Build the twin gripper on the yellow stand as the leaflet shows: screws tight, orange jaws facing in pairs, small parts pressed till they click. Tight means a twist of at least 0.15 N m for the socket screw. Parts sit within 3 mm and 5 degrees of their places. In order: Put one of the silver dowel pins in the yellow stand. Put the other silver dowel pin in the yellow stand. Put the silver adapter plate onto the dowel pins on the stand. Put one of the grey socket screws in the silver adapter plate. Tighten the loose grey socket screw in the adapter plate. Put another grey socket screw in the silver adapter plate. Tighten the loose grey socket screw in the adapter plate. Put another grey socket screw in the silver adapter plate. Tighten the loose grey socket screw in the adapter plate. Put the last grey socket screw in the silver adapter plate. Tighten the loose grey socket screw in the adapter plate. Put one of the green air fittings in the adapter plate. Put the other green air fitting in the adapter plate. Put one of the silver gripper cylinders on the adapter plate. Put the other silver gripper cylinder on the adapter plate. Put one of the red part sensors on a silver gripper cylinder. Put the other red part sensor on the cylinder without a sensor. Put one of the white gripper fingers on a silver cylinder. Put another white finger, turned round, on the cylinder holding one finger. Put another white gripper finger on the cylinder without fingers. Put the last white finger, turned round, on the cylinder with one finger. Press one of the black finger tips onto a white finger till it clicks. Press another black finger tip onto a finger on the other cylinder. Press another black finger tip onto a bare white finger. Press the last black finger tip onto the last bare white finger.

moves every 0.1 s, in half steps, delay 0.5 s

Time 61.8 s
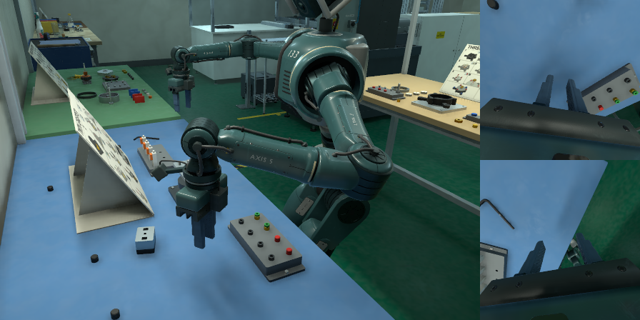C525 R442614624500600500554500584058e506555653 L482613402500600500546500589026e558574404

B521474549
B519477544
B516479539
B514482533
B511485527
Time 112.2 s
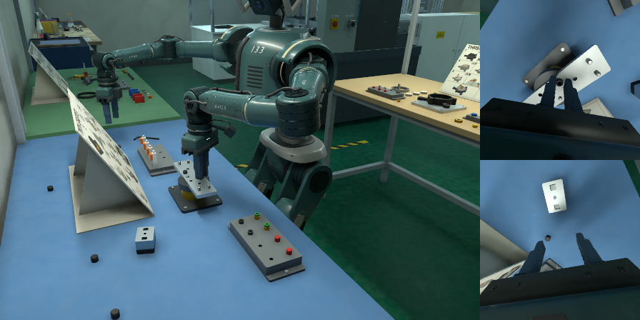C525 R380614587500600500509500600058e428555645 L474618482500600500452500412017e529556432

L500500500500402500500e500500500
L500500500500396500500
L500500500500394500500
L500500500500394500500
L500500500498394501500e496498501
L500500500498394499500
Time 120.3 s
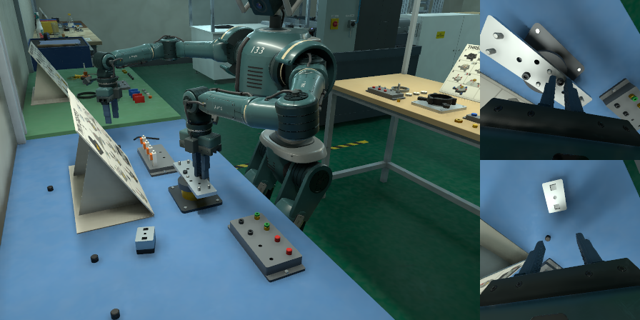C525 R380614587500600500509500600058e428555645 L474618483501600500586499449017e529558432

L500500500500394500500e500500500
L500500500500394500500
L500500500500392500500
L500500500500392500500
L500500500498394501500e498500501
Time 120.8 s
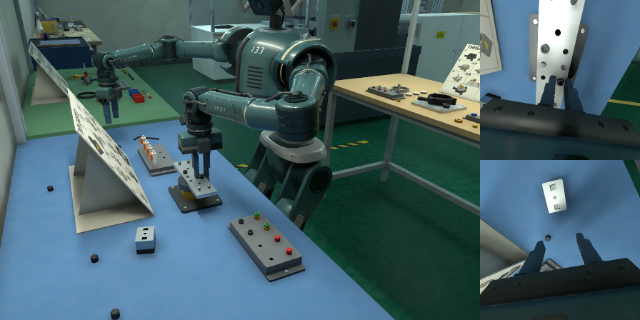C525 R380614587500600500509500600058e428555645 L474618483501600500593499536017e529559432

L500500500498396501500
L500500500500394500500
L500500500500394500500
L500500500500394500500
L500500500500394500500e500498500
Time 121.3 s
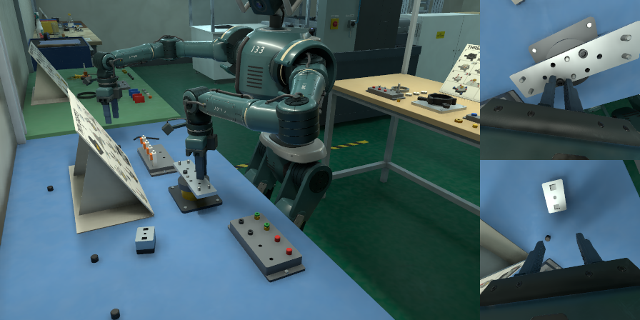C525 R380614587500600500509500600058e428555645 L473618483501600500509499600017e529560432

L500500500498392501500
L500500500498402501500
L500500500500440500500
L500500500500478500500
L500500500
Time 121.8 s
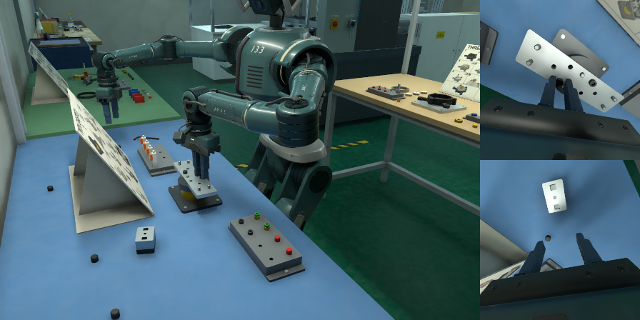C525 R380614587500600500509500600058e428555645 L473618483501600500421501562017e529561433

L500500500500500500483
hold
hold
hold
L500500500500508500500
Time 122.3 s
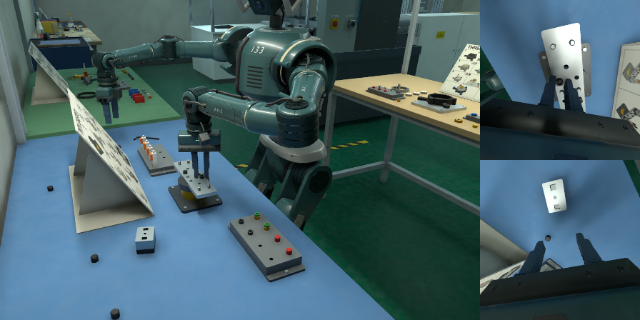C525 R380614587500600500509500600058e428555645 L473618483501600500400501498017e529562433

L500500500501544502500
L498500501500584500500
L498500501500602500500
L498500501502606499500e501492498
L500500500502608499500
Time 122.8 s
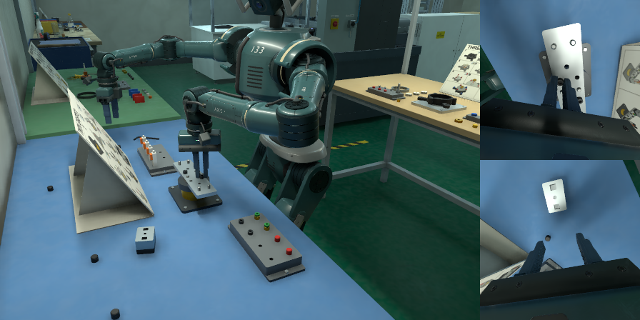C525 R380614587500600500509500600058e428555645 L474618483502600500400502498011e529562433

L500500500500608500500
L500500500500606500500
L500500500502606499500e498490501
L500500500502606499500
L500500500500608500500
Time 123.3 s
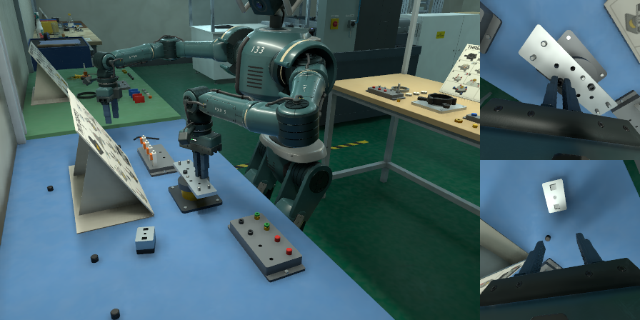C525 R380614587500600500509500600058e428555645 L474618483501600500424501565011e529561432

L500500500500606500500
L500500500500606500500
L500500500500608500500e496492501
L500500500500606500500
L500500500502606499500
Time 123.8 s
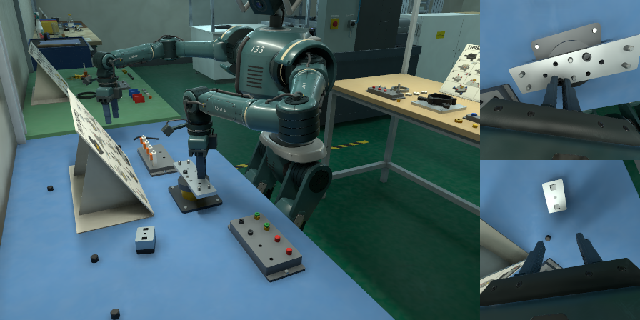C525 R380613587500600500509500600058e428555645 L474618483501600500515499599011e529559432

L500500500502606499500
L499500498500606500500
L498500499500606500500e496494501
L498500499500606500500
L498500499500606500500
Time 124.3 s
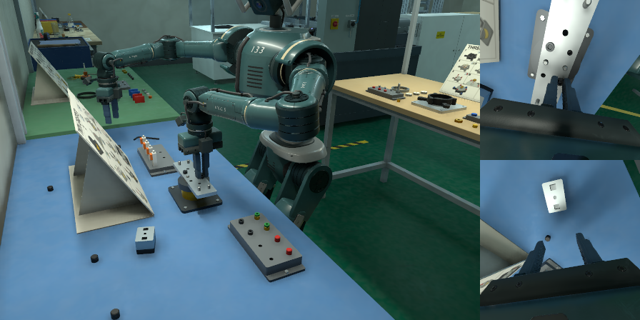C525 R380614587500600500509500600058e428555645 L474618483501600500592499540011e529558432

L498500499500608500500
L498500499500608500500e499488498
L498500501500606500500
L498498501502606499500
L498498501502608499500
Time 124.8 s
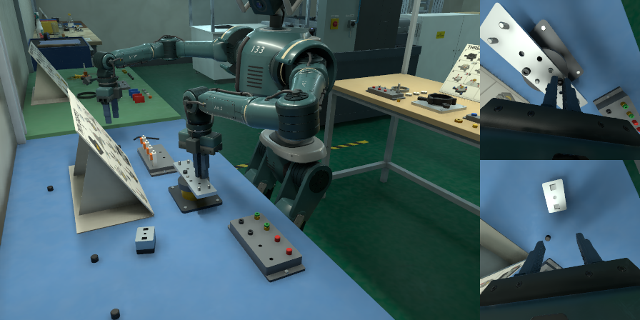C525 R380613587500600500509500600058e428555645 L474618483501600500583499444011e529557432

L498498501501600502500
L498498501501562502500
L498498501501522502500
hold
L498498501500500500500
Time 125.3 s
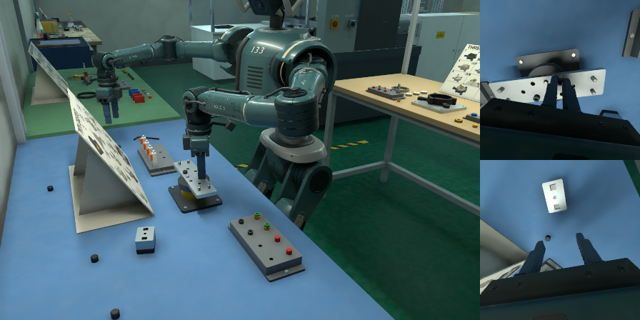C525 R380614587500600500509500600058e428555645 L474618483501600500507500400011e528556432

hold
L498498501500500500514
L498498501500498500506
L500500500
hold
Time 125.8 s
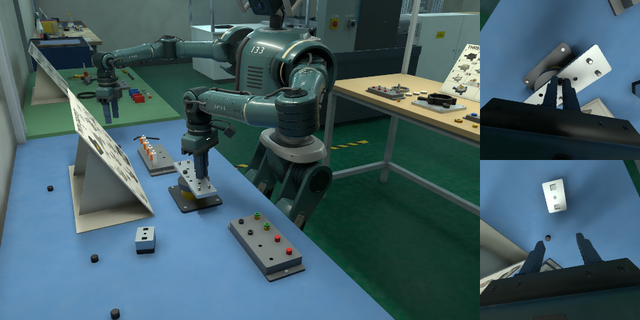C525 R380613587500600500509500600058e428555645 L474618483501600500451500413011e528556432

L502500499500494500500
L500500500500456500500
L500500500500414500500e500498500
L500502500500396500500
L500500500498394501500
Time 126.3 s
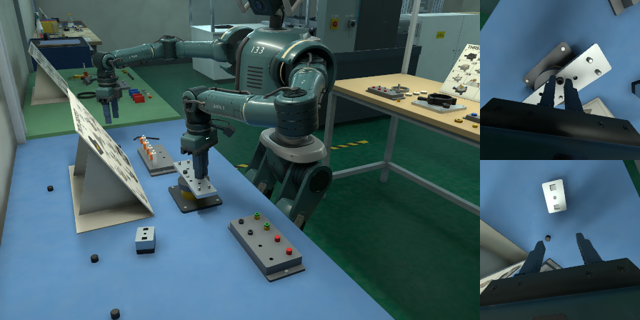C525 R380614587500600500509500600058e428555645 L473618483501600500452500412017e528556432

L500500500498394501500
L500500500500394500500e502502499
L500500500500394500500
L500500500498392501500
L500500500498392501500
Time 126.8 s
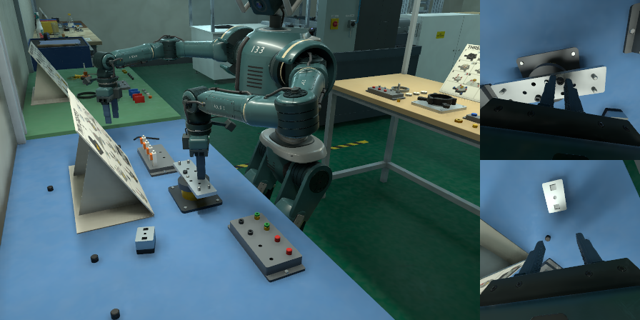C525 R380614587500600500509500600058e428555645 L473618483501600500512500401017e528556432

L500500500500394500500e500498500
L502500499500394500500
L500500500498394501500
L500500500498394501500
L500500500500394500500
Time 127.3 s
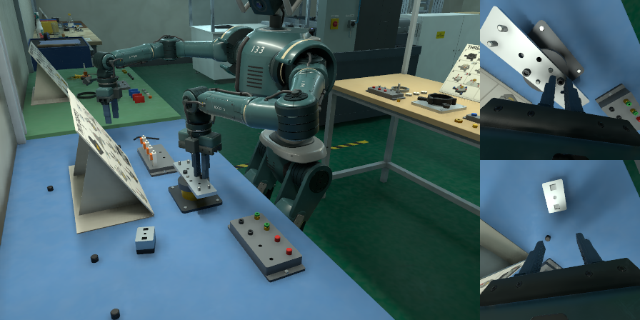C525 R380614587500600500509500600058e428555645 L473618483501600500591499458017e528558432

L500500500500394500500e502502499
L500500500500394500500
L500500500498394501500
L500502500498394501500e498500501
L500500500500394500500
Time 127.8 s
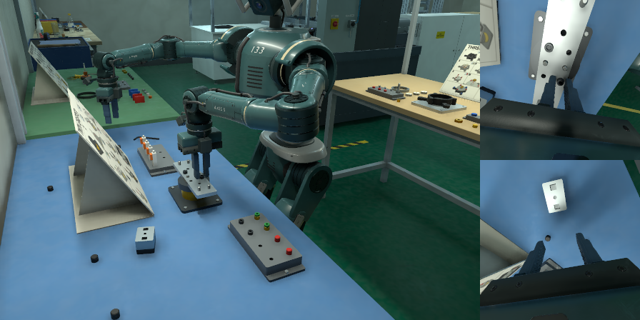C525 R380614587500600500509500600058e428555645 L473618483501600500584499554017e529559432

L500498500500394500500
L500500500500394500500
L500500500498394501500
L500500500498394501500e500502500
L500500500500394500500
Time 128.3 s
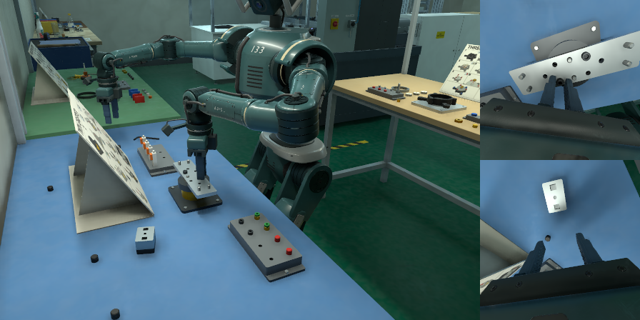C525 R380614587500600500509500600058e428555645 L474618483501600500499500600017e529559432

L500500500500394500500
L500502500498400501500
L500500500499438502500
hold
L500500500500498500500
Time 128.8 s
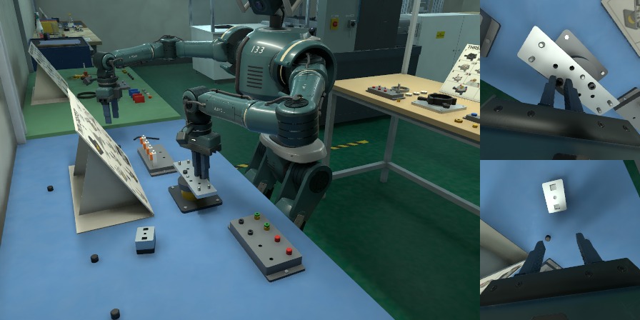C525 R380614587500600500509500600058e428555645 L473618483501600500415501553017e529561433

L500500500500500500483
hold
L500500500
hold
L498500501500508500500
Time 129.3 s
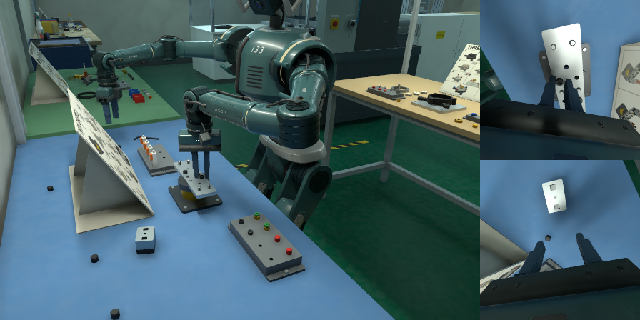C525 R380614587500600500509500600058e428555645 L474618483501600500400501498017e529562433

L498500501500546500500e498488499
L498500501502586499500
L500500500502602499500
L500500500500604500500
L500500500500606500500
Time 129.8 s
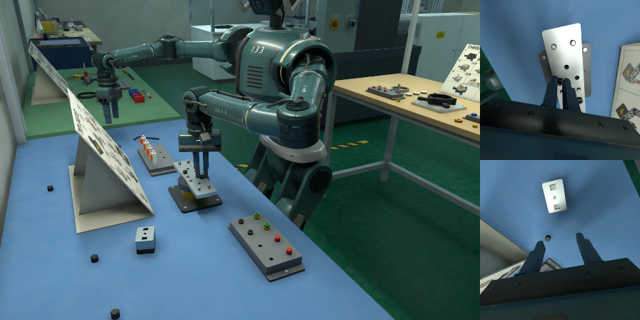C525 R380614587500600500509500600058e428555645 L474618483501600500400501499011e529562433

L500500500500608500500
L500500500500606500500e498494501
L500500500500608500500
L500500500502606499500
L500500500501606498500
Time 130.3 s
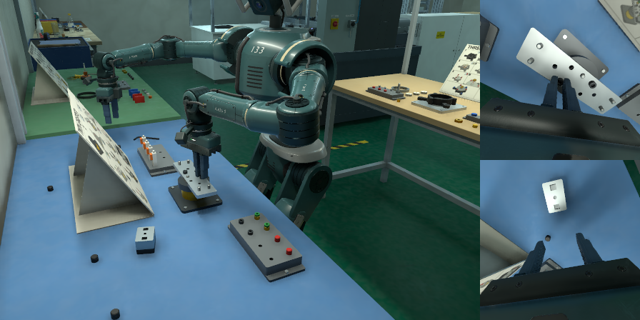C525 R380614587500600500509500600058e428555645 L474618483501600500424500565011e529561432

L500500500500606500500e496492501
L500500500500606500500
L500500500500608500500
L499500498500608500500
L499500498500606500500e498492501
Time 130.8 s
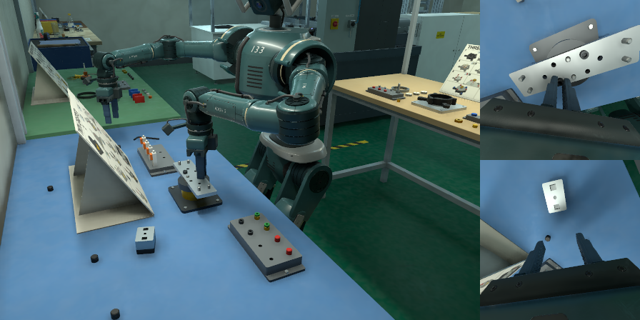C525 R380614587500600500509500600058e428555645 L474618483501600500515499599011e529560432

L499500498500606500500
L499498498500606500500
L499498498500606500500
L498498499500606500500
L498498499500606500500e496490501
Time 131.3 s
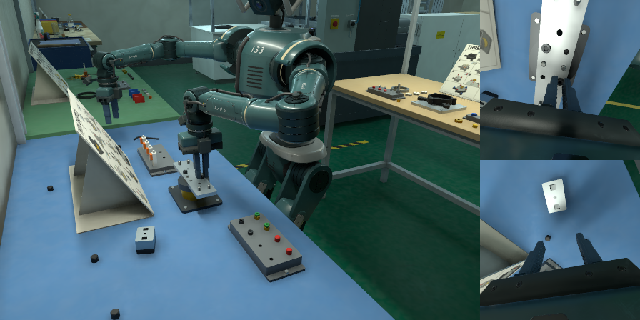C525 R380614587500600500509500600058e428555645 L474618483501600500595499531011e529559432

L498498499500606500500
L498498499500608500500
L498498499500606500500
L498498499502606499500
L498498499502606499500e498492501
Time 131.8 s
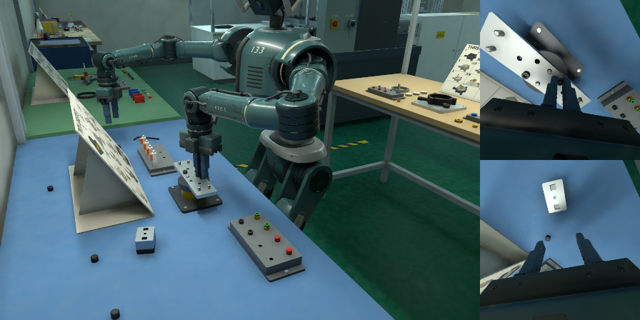C525 R380613587500600500509500600058e428555645 L474618483501600500577499436011e529558432

L498498501500598500500
L498498501501562502500
L498498501501524502500
hold
hold
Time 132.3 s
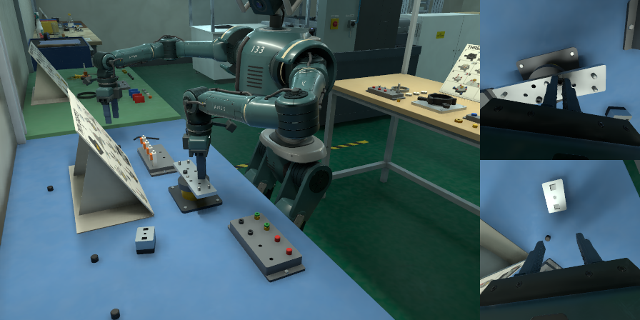C525 R380614587500600500509500600058e428555645 L474618483501600500497500400011e528557432

L498498501500500500515
L498498501500500500506
hold
hold
L500500500500492500500
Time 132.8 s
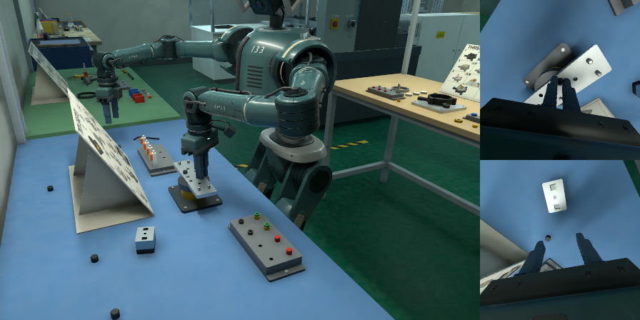C525 R380614587500600500509500600058e428555645 L474618483501600500451501413011e528556432

L500500500500454500500
L500500500500414500500
L501500498498396501500
L502502499498394501500e500500500
L501502502500394500500
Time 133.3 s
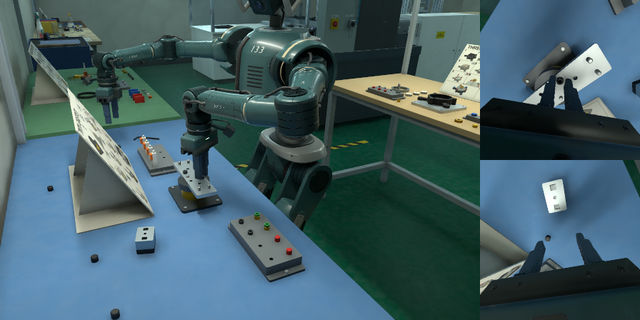C525 R380614587500600500509500600058e428555645 L473618483501600500451501413017e528556432

L500500500500394500500
L500500500500394500500
L500500500498392501500e498500501
L500500500498394501500
L500500500500394500500
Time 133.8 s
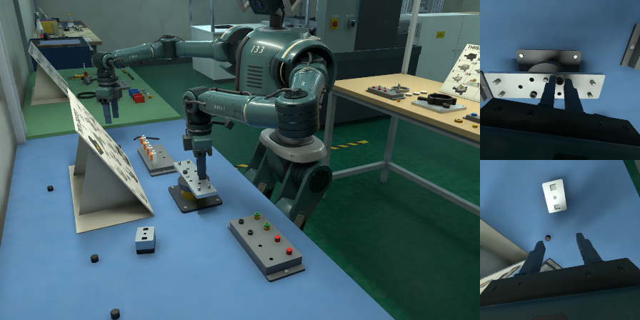C525 R380613587500600500509500600058e428555645 L474618483501600500532500405017e529557432

L500500500500394500500
L500500500500392500500e500500500
L500500500498392501500
L500500500498394501500
L500500500500394500500
